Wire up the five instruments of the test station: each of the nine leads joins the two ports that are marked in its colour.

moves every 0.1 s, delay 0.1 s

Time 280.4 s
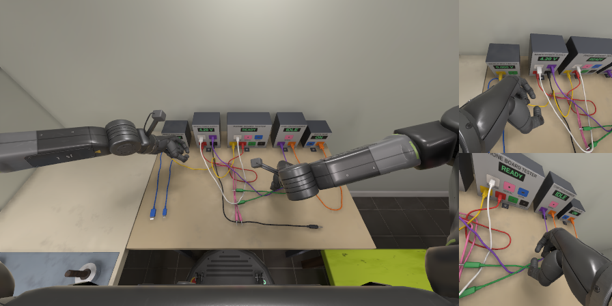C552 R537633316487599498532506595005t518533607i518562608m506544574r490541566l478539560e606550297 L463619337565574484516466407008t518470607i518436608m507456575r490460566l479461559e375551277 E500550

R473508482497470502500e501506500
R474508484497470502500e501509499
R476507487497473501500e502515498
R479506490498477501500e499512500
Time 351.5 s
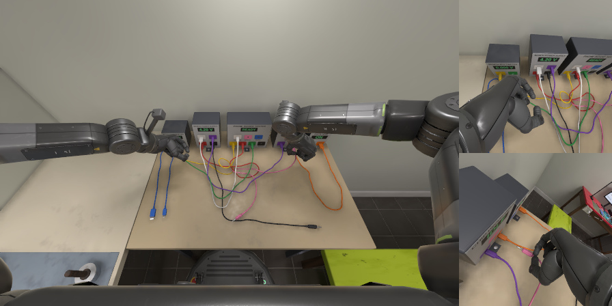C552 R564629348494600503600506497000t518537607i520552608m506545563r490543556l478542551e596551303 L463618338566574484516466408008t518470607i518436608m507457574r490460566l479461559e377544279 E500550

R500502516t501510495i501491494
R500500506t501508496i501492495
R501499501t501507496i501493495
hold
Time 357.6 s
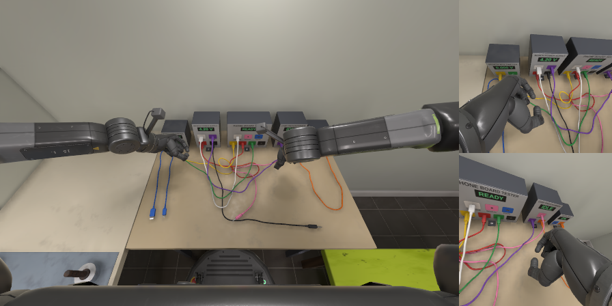C552 R541620328485599497549509587004t517533606i518562608m507543574r490540566l479539559e609542294 L463618338566574484516466408008t518470607i518436608m507457574r490460566l479461559e377544279 E500550

R486506481500481500500
R485507481500480500500
R485507482499481501500e500501500
R486508482499481501500e500501500
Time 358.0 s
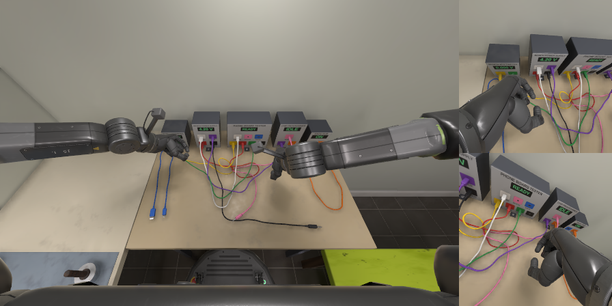C552 R535623321487599493523510597004t517533606i518562608m507543574r490540566l479539559e609543294 L463618338566574484516466408008t518470607i518436608m507457574r490460566l479461559e377544279 E500550

R486509481500480501500e500504500
R485510481500480501500e500507501
R486511482499481501500e498506502
R486512481499481501500
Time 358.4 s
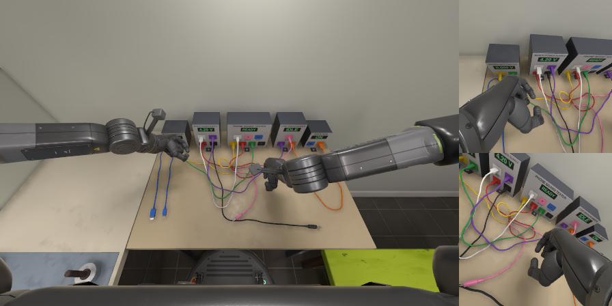C552 R530627314488599489498510599004t517533606i518562608m507543574r490540566l479539559e609545294 L463618338566574484516466408008t518470607i518436608m507457574r490460566l479461559e377544279 E500550

R485512481500481501500e499514502
R485512481500481500500e501521501
R485512482499481500500e501523500
R486511482499481501500e498518500
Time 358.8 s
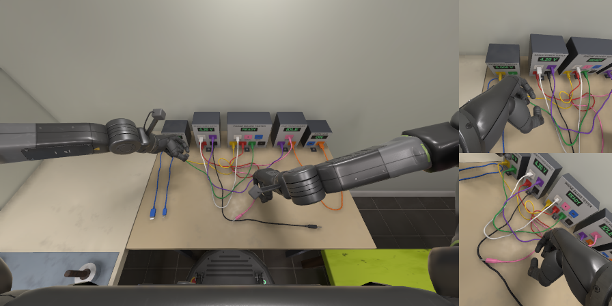C552 R523632305492599485467511594004t517533606i518562608m507543574r490540566l479539559e608553295 L463618338566574484516466408008t518470607i518436608m507457574r490460566l479461559e377544279 E500550

R487511483499483501500
R489509486500485501500e494509503
R492506490500489500500e498511501
R495504493500494500500e501511499
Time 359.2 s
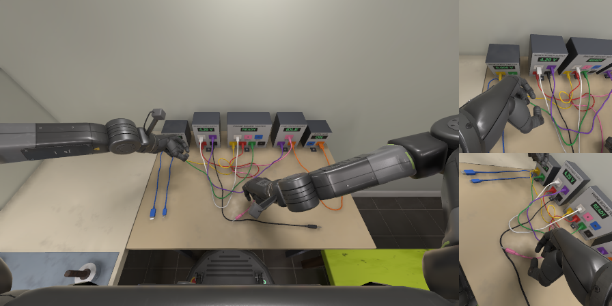C552 R517637299495598483446512583004t517533606i518562608m507543574r490540566l479539559e607558296 L463618338566574484516466408008t518470607i518436608m507457574r490460566l479461559e377544279 E500550

hold
hold
hold
hold
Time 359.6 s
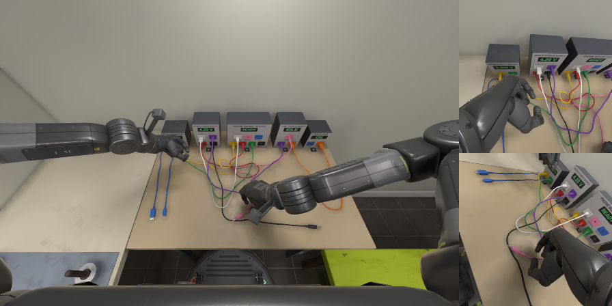C552 R516638298496598482443512581004t517533606i518562608m507543574r490540566l479539559e607560296 L463618338566574484516466408008t518470607i518436608m507457574r490460566l479461559e377544279 E500550

R497502497
R493505494
R490510492
R489513492
R492514494
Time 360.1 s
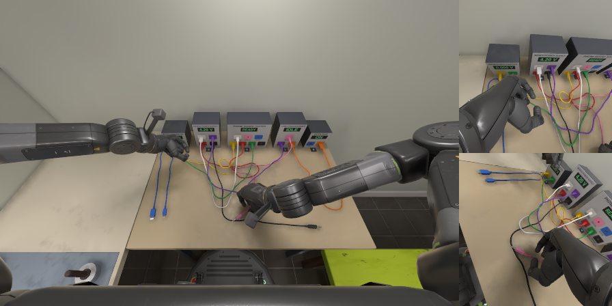C552 R514640296496598482443512581004t517533606i518562608m507543574r490540566l479539559e604563298 L463618338566574484516466408008t518470607i518436608m507457574r490460566l479461559e377544279 E500550

R497513497
R500509499
R501506499
hold
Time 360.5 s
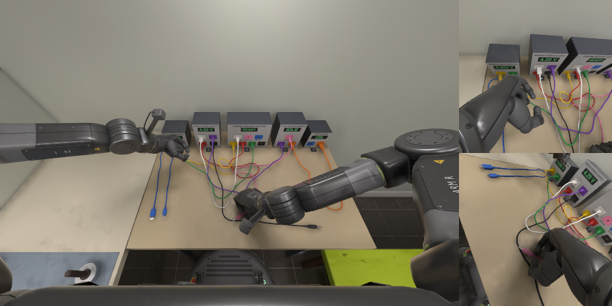C552 R512646295496598482443512581004t517533606i518562608m507543574r490540566l479539559e601568298 L463618338566574484516466408008t518470607i518436608m507457574r490460566l479461559e377544279 E500550

hold
hold
Rt500501500i500498500
Rt500504500i500495500
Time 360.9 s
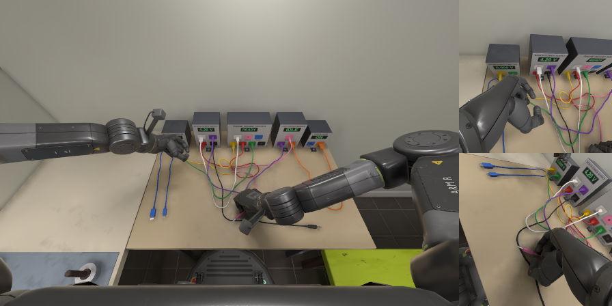C552 R512647295496598482443512581004t517533606i518562608m507543574r490540566l479539559e601569298 L463618338566574484516466408008t518470607i518436608m507457574r490460566l479461559e377544279 E500550

hold
Rt500503500i501495500
Rt500502500i501495500
Ri501495500
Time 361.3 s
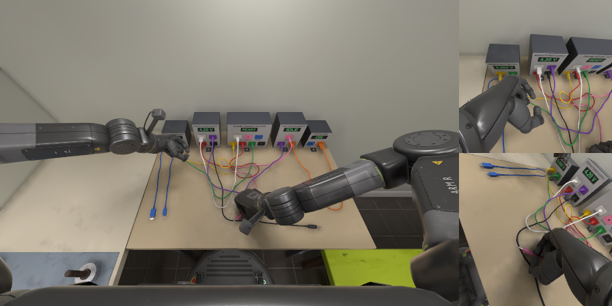C552 R512647295496598482443512581000t518536607i518557608m507543574r490540566l479539559e601569298 L463618338566574484516466408008t518470607i518436608m507457574r490460566l479461559e377544279 E500550

Rt500502500i500496500
Rt500498500i500499500
Rt501503497i501496497m500500499r500500499l500500499
Rt501509494i502491494m500500497r500500497l500500497
